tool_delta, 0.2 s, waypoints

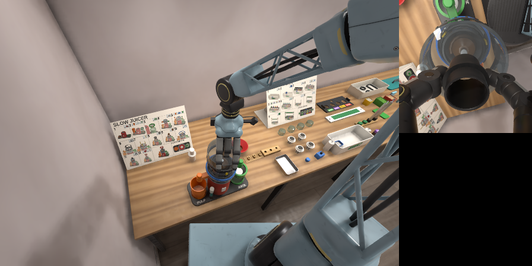R 105 605 448, 1 100 -3, -3 -3 -100, 42, tips 0 -34 175, 30 95 176, 0 32 178, -30 105 172. Base. Camera 984, 0 76 65, 100 0 0

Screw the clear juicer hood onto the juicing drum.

R500499505499499500485t500532488i500501499m500451476r500500500 B500500500
